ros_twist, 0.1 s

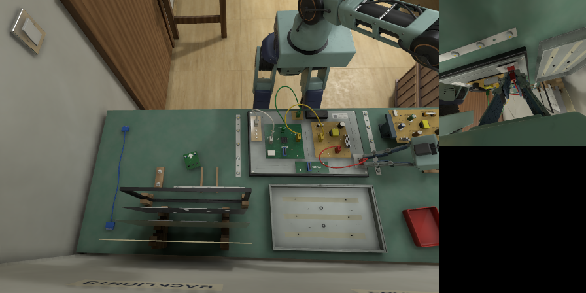R 462 207 68, -6 -74 -67, 100 -6 -1, 15. Base. Camera 725 -276 880, -36 -6 -93, -2 100 -5

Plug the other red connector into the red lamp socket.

twist: {linear: {x: 0.001, y: 0.000, z: 0.059}, angular: {x: 0.00, y: 0.00, z: 0.00}}
gripper: {position: 0.008}
cmd_vel: {linear: {x: 0.000, y: 0.000}, angular: {z: 0.00}}
